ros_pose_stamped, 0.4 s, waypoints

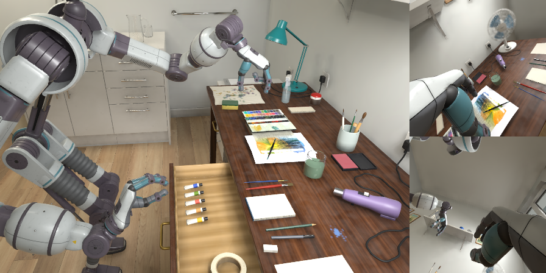R 402 -407 231, 94 33 1, -1 0 100, 28, tips 22 33 153, 30 82 155, 6 82 154. L 785 -49 413, 1 0 -100, -93 37 -1, 55, tips 22 -4 153, 22 -104 154, 8 -55 93. Camera 461 -1158 863, 9 85 -51, 99 -11 0
right_pose: {position: {x: 0.4023, y: -0.4069, z: 0.2313}, orientation: {x: 0.408, y: 0.575, z: 0.579, w: 0.410}}
right_gripper: {position: 0.0283}
right_thumb: {thumb_x: 0.0216, thumb_y: 0.0335, thumb_z: 0.1532}
right_index: {index_x: 0.0297, index_y: 0.0821, index_z: 0.1546}
right_middle: {middle_x: 0.0058, middle_y: 0.0822, middle_z: 0.1545}
left_pose: {position: {x: 0.7854, y: -0.0494, z: 0.4129}, orientation: {x: -0.563, y: 0.826, z: -0.005, w: 0.004}}
left_gripper: {position: 0.0552}
left_thumb: {thumb_x: 0.0218, thumb_y: -0.0037, thumb_z: 0.1531}
left_index: {index_x: 0.0218, index_y: -0.1040, index_z: 0.1544}
left_middle: {middle_x: 0.0083, middle_y: -0.0547, middle_z: 0.0930}

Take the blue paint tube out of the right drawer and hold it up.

right_pose: {position: {x: 0.4180, y: -0.3992, z: 0.2332}, orientation: {x: 0.382, y: 0.588, z: 0.598, w: 0.387}}
right_gripper: {position: 0.0287}
right_thumb: {thumb_x: 0.0216, thumb_y: 0.0328, thumb_z: 0.1530}
right_index: {index_x: 0.0298, index_y: 0.0819, index_z: 0.1545}
right_middle: {middle_x: 0.0057, middle_y: 0.0829, middle_z: 0.1544}
left_pose: {position: {x: 0.7182, y: -0.0788, z: 0.3539}, orientation: {x: -0.418, y: 0.908, z: -0.012, w: -0.002}}
left_gripper: {position: 0.0305}
left_thumb: {thumb_x: 0.0213, thumb_y: -0.0220, thumb_z: 0.1531}
left_index: {index_x: 0.0223, index_y: -0.0862, index_z: 0.1544}
left_middle: {middle_x: 0.0083, middle_y: -0.0547, middle_z: 0.0929}
